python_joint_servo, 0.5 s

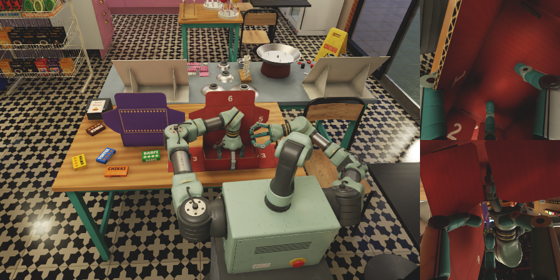R joints 56 40 -54 85 -70 67 45, 557 -77 116, 7 96 -26, -74 23 64, 33, tips 0 -24 132, 21 12 133, -22 12 133. L joints 87 12 -93 80 -121 107 91, 512 18 20, -10 0 -99, 54 84 -6, 100, tips 0 58 147, 50 -29 146, -51 -29 146. Torso joints 248. Base. Camera -390 232 985, 73 -9 -67, -11 -99 1
right.servo_j([0.985, 0.705, -0.934, 1.476, -1.221, 1.170, 0.792])
right.gripper.move(0.033)
right.move_thumb(0.000, -0.024, 0.132)
right.move_index(0.021, 0.012, 0.133)
right.move_middle(-0.022, 0.012, 0.133)
left.servo_j([1.526, 0.213, -1.620, 1.394, -2.104, 1.872, 1.584])
left.gripper.move(0.100)
left.move_thumb(0.000, 0.058, 0.147)
left.move_index(0.050, -0.029, 0.146)
left.move_middle(-0.051, -0.029, 0.146)
torso.move(0.248)
base.move(0.000, 0.000, 0.000)

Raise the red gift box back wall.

right.servo_j([0.949, 0.698, -0.923, 1.454, -1.225, 1.231, 0.517])
right.gripper.move(0.036)
right.move_thumb(0.000, -0.029, 0.133)
right.move_middle(-0.022, 0.013, 0.133)
left.servo_j([1.509, 0.195, -1.635, 1.336, -2.078, 1.885, 1.539])
left.gripper.move(0.102)
left.move_index(0.049, -0.028, 0.146)
left.move_middle(-0.053, -0.032, 0.147)
